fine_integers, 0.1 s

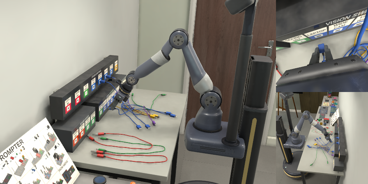R 610 18 57, 51 0 -86, 1 -100 0, 19. Base. Camera 92 1609 758, 21 -92 -34, -97 -24 3
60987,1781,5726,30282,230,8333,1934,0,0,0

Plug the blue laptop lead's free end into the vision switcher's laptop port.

62113,1819,5340,30035,258,9343,0,13,0,0
